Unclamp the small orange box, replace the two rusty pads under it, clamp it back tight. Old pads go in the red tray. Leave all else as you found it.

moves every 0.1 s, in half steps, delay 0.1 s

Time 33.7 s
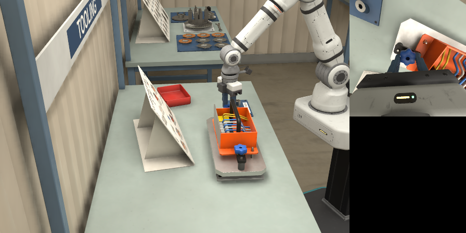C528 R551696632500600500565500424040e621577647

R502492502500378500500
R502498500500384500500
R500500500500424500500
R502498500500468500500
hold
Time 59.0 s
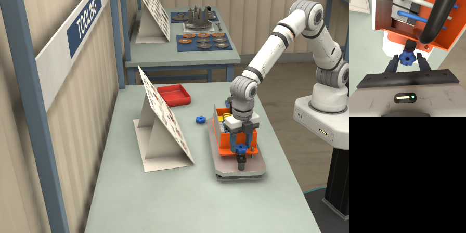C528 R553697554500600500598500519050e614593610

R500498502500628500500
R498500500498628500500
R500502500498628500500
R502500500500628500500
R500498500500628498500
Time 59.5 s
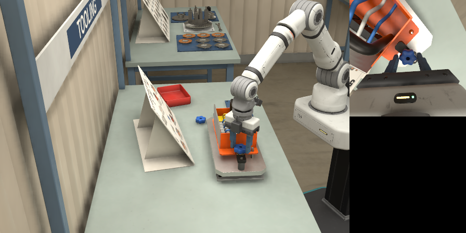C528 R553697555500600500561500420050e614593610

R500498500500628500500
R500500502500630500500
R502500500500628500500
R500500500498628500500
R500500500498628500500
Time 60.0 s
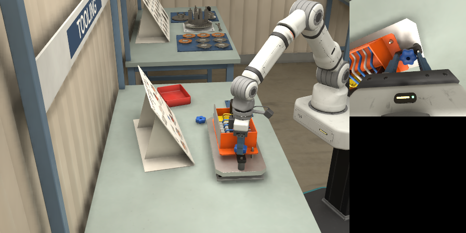C528 R553697555500600500456500410050e613593610

R500498500500628500500
R500498500500628500500
R500500500500628500500
R502500500500628500500
R502500500500628500500
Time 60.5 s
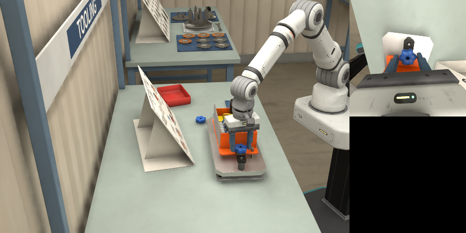C528 R553697555500600500400500500050e613593610

R500500500500602500500
R500500500500554500500
R500498500500516500500
R500500500
hold
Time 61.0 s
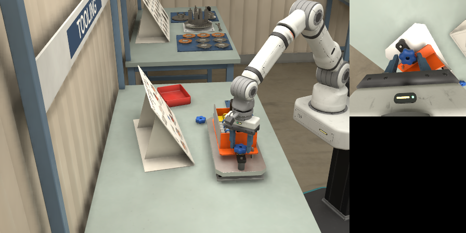C528 R553697555500600500416500554050e613593610

R500500500500500500460
R500500500500500500460
R500498500500500500460
R500500500500500500460
R500498500500500500490
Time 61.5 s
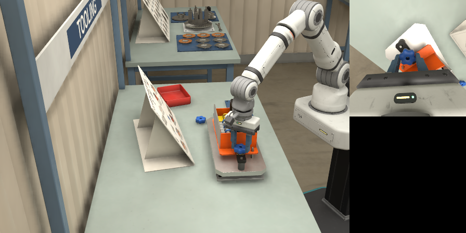C528 R553697555500600500416500554041e613593610

R500498500500500500490
R500498500500492500490
R500498500500450500500
R500498500500404500500
R500498500500378500500
R500498500500374500500
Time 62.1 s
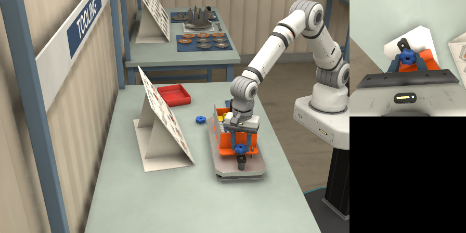C528 R553697555500600500401500514040e613593610

R500498500500372500500
R502498500500372500500
R502498500500372500500
R502498500500372500500
R502498500500372500500
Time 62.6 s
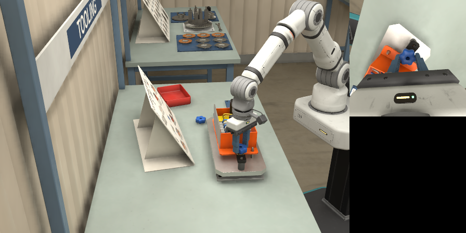C528 R553697554500600500442500418040e613593610

R502498500500372500500
R502498502500370500500
R502498502500370500500
R502498502500372500500
R502498502500372500500
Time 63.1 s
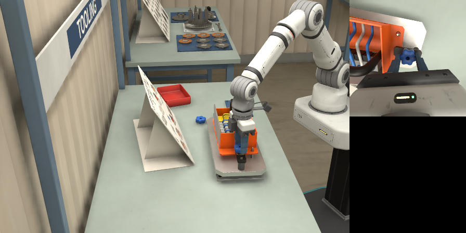C528 R553697554500600500548500412040e613593610

R502498502500372500500
R502498502500372500500
R502498502500372500500
R502498502500372500500
R502498502500372500500
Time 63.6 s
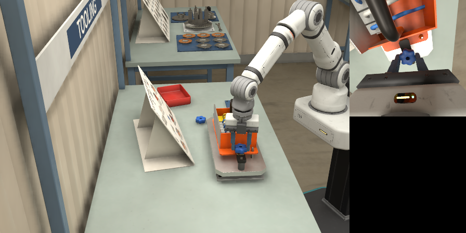C528 R553697554500600500600500503040e613593610

R500498502500372500500
R500498502500372500500
R500498502500372500500
R500498502500372500500
R500498502500372500500
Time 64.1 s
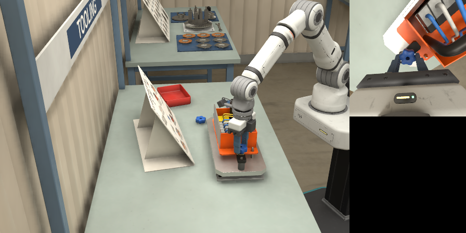C528 R553697554500600500542500591040e613593610

R500498502500370500500
R500498502500378500500
R500498502500420500500
hold
hold
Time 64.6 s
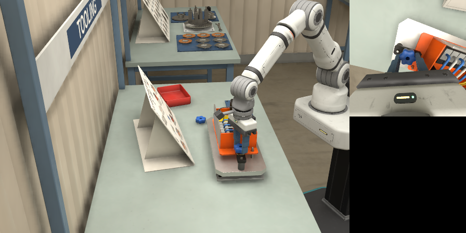C528 R553697554500600500455500589040e613593610

hold
R500498502500500500514
R500498502500500500509
hold
R500500500
R500500498500526500500
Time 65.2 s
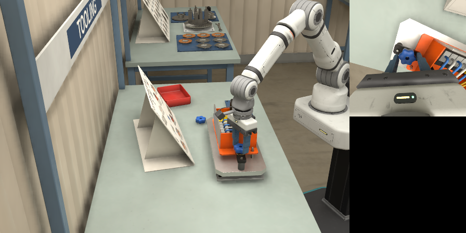C528 R553697555500600500454500589049e613593610

R502500500500574500500
R502500500500612500500
R500500500500626500500
R500500500500628500500
R500500500500628500500
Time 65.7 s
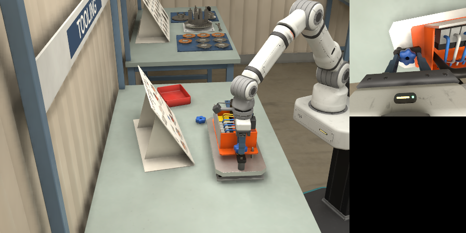C528 R553697555500600500527500596049e613593610

R502500500500628500500
R500500500500628500500
R500500500500628500500
R500498500500628500500
R500498500500628500500
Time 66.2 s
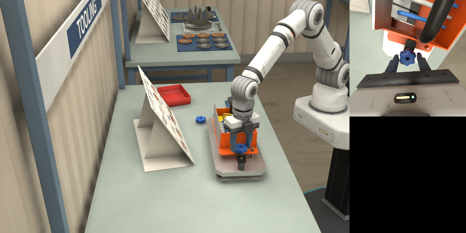C528 R553697555500600500598500518049e614593610

R500500500500628500500
R500500500500628500500
R500500500500628500500
R500498500498628500500
R502500500498628500500
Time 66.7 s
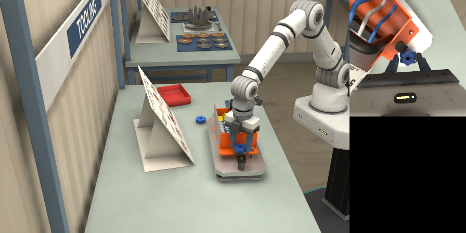C528 R553697554500600500560500420049e614593610

R502500502498628500500
R500500500500628498500
R500498500500628498500
R500500500500628500500
R500500500500628500500
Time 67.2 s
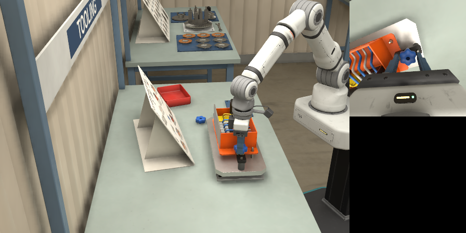C528 R553697555500600500456500410049e614593610

R500500500500628500500
R500500500500628500500
R500500500500628500500
R502498500500628500500
R500498500500628500500
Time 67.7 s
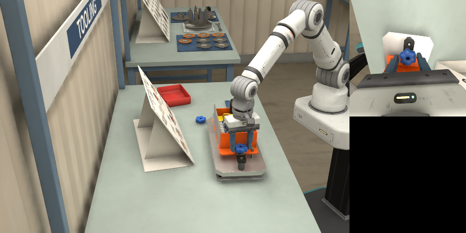C528 R553697554500600500400500500049e613593610

R500498500500602502500
R500500500500554502500
R500500500500516500500
hold
hold
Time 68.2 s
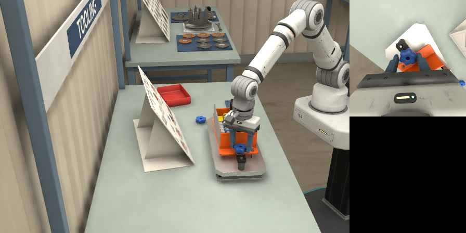C528 R553697554500600500416500554049e613593610

R502500502500500500460
R502500502500500500460
R500500500500500500460
R500498500500500500460
R500498500500500500460
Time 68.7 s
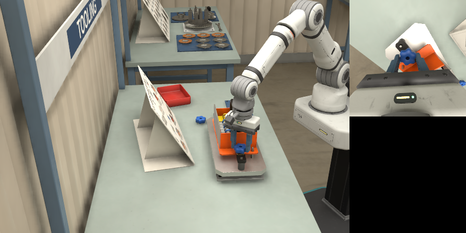C528 R553697555500600500416500554041e614593610

hold
R500498500500492500500
R500498500500450500500
R500498500500404500500
R500498500500378500500
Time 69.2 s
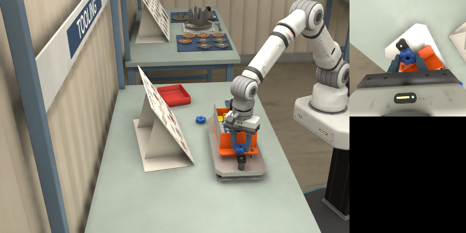C528 R553697555500600500406500535040e614593610

R500498500500374500500
R500498500500372500500
R502498500500372500500
R502498500500372500500
R502498500500372500500
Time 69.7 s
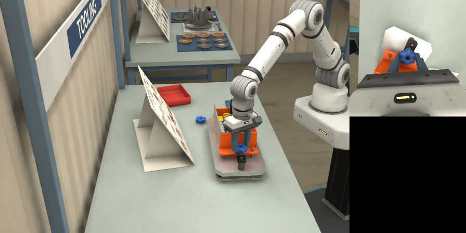C528 R553697555500600500426500433040e613593610

R502498500500372500500
R502498500500372500500
R504498500500370500500
R504498502500370500500
R504498502500372500500
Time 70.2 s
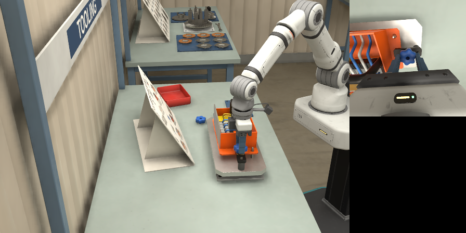C528 R552697554500600500527500404040e613593610

R504498502500372500500
R504498502500372500500
R502498504500372500500
R502498504500372500500
R502498504500372500500
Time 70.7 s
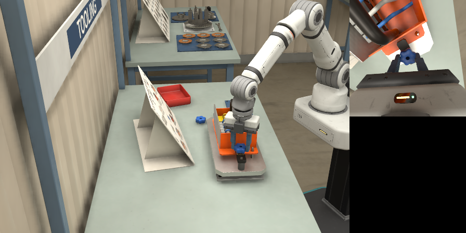C528 R553697554500600500598500481040e613593610

R502498504500372500500
R500498504500372500500
R500498504500372500500
R500498504500372500500
R500498504500372500500
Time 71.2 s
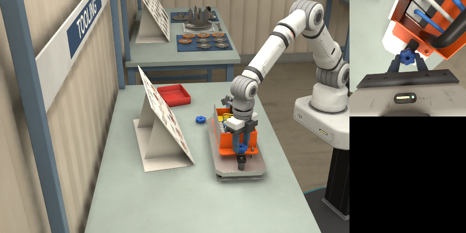C528 R553697554500600500561500579040e614593610

R500498502500372500500
R498498502500372500500
R498498502500378502500
R498498502500420502500
R498498500500466500500
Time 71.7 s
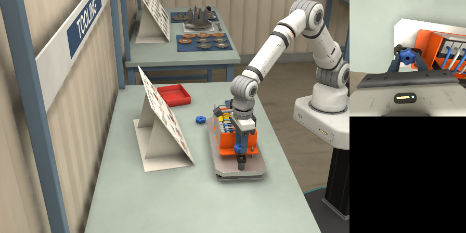C528 R553696555500600500460500592040e614593610

hold
hold
R498500500500500500514
R498500500500500502509
hold
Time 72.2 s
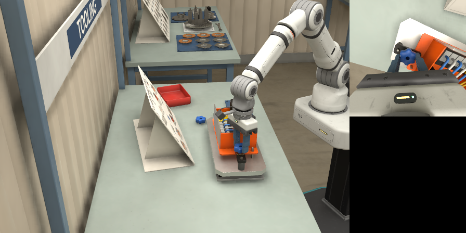C528 R553696554500600500454500589046e614593610

R502498500500502500500
R502498502500510500500
R500500502500550500500
R500500500500594500500
R500500500500622500500
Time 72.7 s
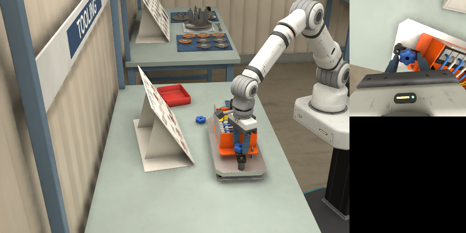C528 R553696555500600500474500597049e614593610

R502500500500628500500
R502500500500628500500
R500498500500628500500
R500500500500628500500
R500500500498628500500
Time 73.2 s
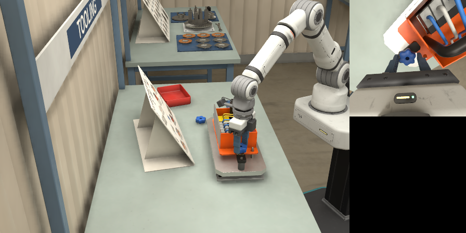C528 R553696555500600500574500567049e614593610

R500500500498628500500
R500498500500630500500
R500500500500630498500
R500500500500628500500
R500500502500628500500
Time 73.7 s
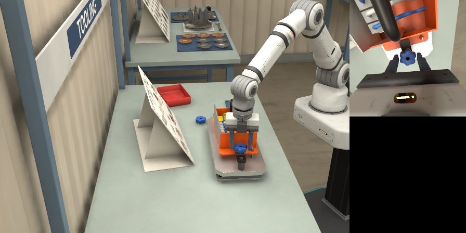C528 R553697554500600500593500463049e614593610

R502498500500628500500
R502500500500628500500
R500500500500628500500
R500500500498628500500
R500498500498628500500
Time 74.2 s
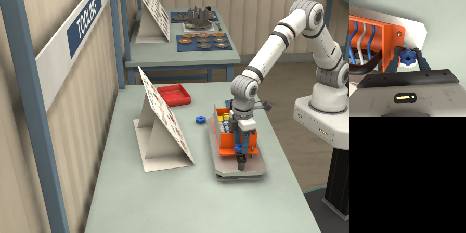C528 R553697555500600500509500400049e614593610

R500498500500628500500
R500500500500628500500
R500500500500628500500
R500500500498628500500
R500498500500630500500
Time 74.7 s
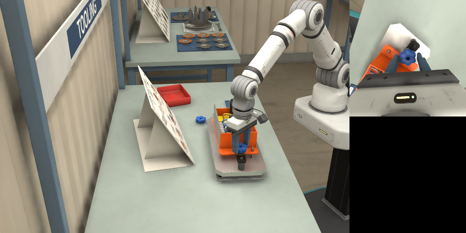C528 R553696555500600500415500448049e614593610

R500500500500630500500
R502500500500628500500
R502500500500620500500
R500498500500578500500
R500500500500534500500
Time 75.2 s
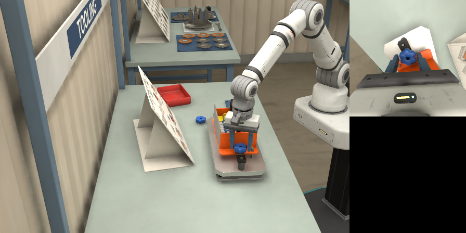C528 R553696555500600500413500550049e614593610

hold
hold
hold
R500498500500498500460
R500498500500498500460
R500500500500500500460
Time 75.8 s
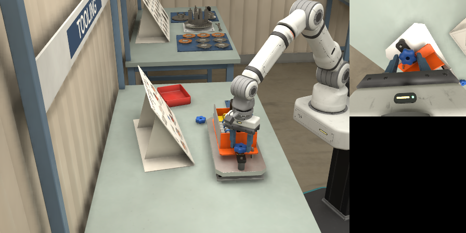C528 R553696555500600500417500555045e614593610

R500500500500500500460
hold
hold
R500500500500476500500
R500500500500434500500
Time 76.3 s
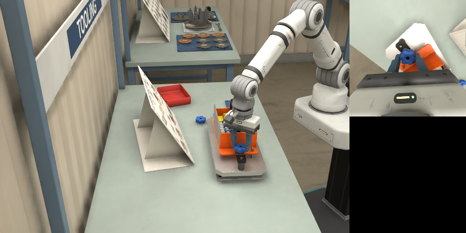C528 R553696555500600500414500551040e614593610

R500500500500400500500
R500498500500388500500
R500498500500386500500
R500498500500384500500
R502498500500384500500
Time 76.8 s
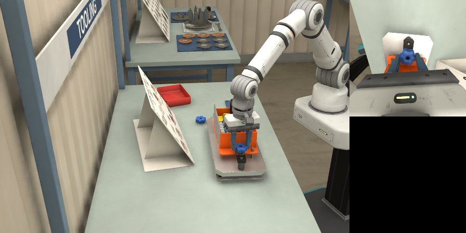C528 R553696555500600500408500462040e614593610

R502498500500384500500
R502496500500384500500
R502496500500384500500
R502496500500386500500
R502496500500386500500
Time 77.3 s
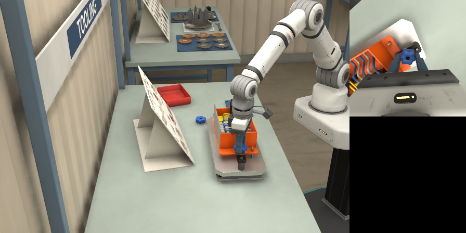C528 R553696554500600500482500402040e614593610

R502496502500384500500
R502494502500384500500
R502494502500384500500
R502496502500386500500
R502500502500408500500
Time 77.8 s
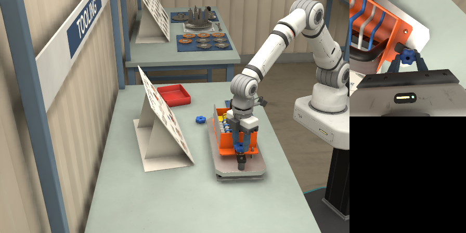C528 R553695554500600500573500432040e614593610

R502500502502450500500
hold
hold
hold
R502488502500502500500
R500478498500504500500
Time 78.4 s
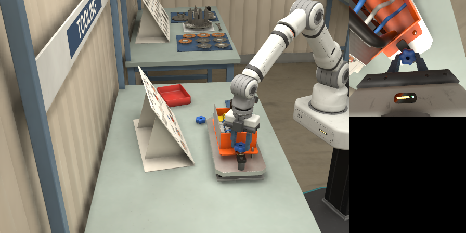C528 R553696554500600500586500449040e614593610

R491472485500514500500
R478480466500526498500
R460500441500550498500
R451520426500572500500
R448538420500590502500
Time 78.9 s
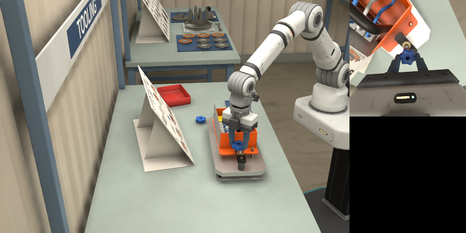C528 R547692546501600500571500430040e609601604

R452550424500598502500
R459566435498600500500
R466580447498598500500
R477590464498582502500
R486588479500562502500
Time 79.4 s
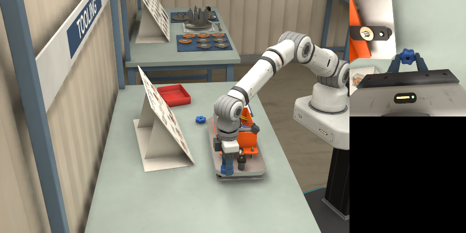C528 R537708530501600500496500400040e600623592

R495570492498534502500
R498548496498516500500
R500528500
R500518500
hold
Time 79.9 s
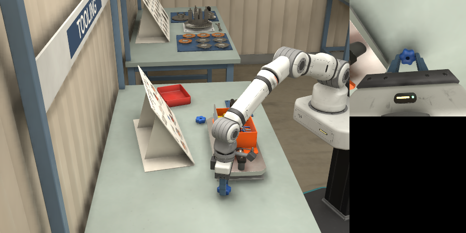C528 R536722528501600500474500404040e597630590

hold
R500502500500498500515
hold
hold
hold
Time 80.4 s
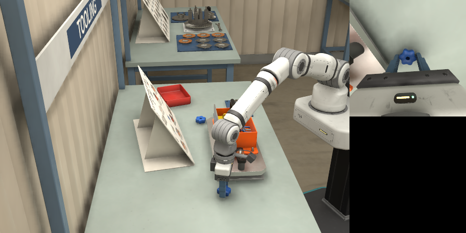C528 R536723528501600500474500403055e597630590

R500496502
R500482502
R502460502500506500500
R506426506500528500500
R513402517500554500500
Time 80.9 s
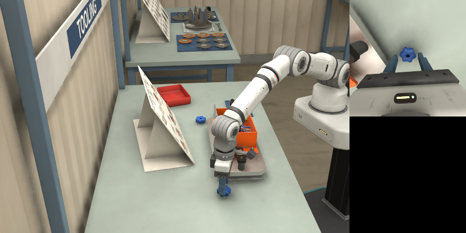C528 R536715529501600500468500405055e599626591

R523396536500582500500
R536410557500602500500
R549436574500612500500
R556458584500612500500
R558484589502596498500
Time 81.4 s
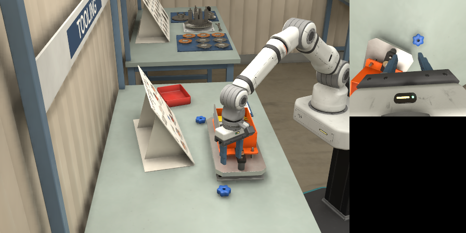C528 R545696543499600499408499461055e608602603

R552502582500576498500
R536530555500548498500
R516546525500524500500
R504546504
R500528500
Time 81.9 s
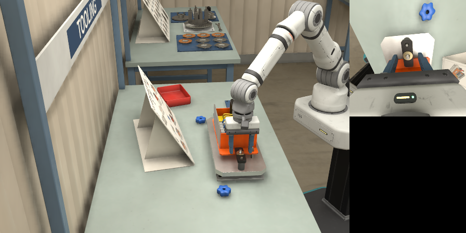C528 R553702555500600499400500499055e612595609

R502510500
hold
hold
R500500500
hold
hold
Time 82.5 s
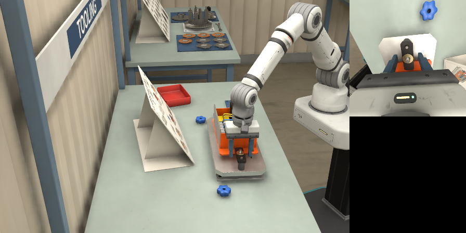C528 R553704555500600500400500499055e612595608

R500500500500500500460
R500500500500500500460
R500500500500500500460
R500500500500500500460
R500498500500500500461
hold
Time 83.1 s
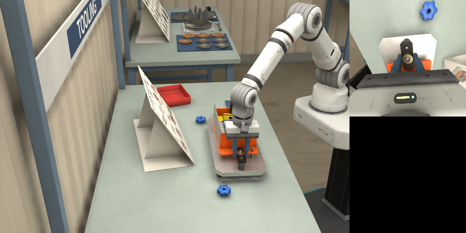C528 R553704555500600500400500499030e612596608

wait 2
R500494500
R500488500
R500474502
R500462502
R498452500
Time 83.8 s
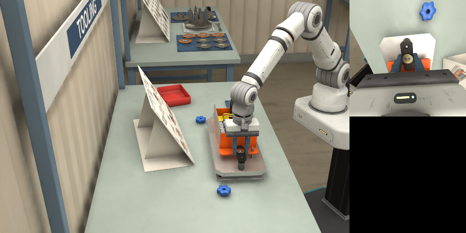C528 R553700555500600500400500499030e613594609

R496452500
R484462499
R468480498
R446500494
R430516491
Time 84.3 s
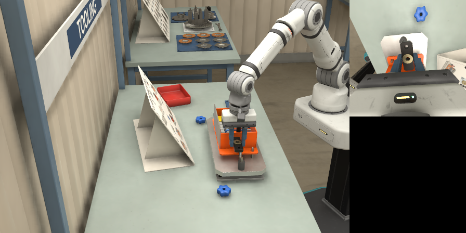C528 R547693554500600500400500499030e611595610

R423528490
R419534490500500500500
R420540492
R422544492
R428552493
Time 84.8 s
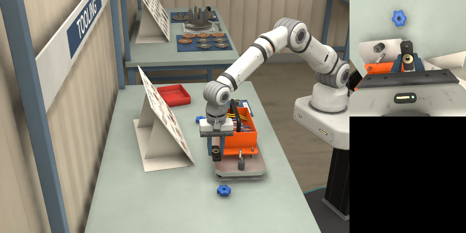C528 R527702552501600500400501499030e597612605

R436560493
R450566494
R466568495
R480560497
R492548499
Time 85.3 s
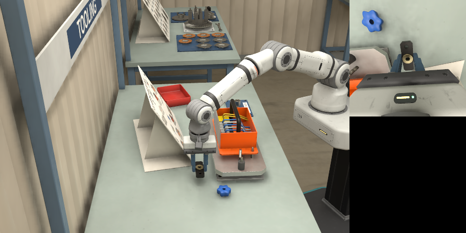C528 R516719550500600500400500499030e588630602

R498534500
R502522500
R502512500
R502504500
hold
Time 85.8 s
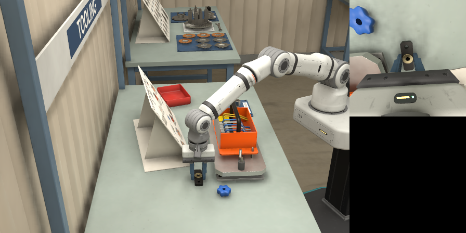C528 R515724550500600500400500498030e587633601

hold
hold
hold
R500498500
hold
hold
hold
R500500500500500500516
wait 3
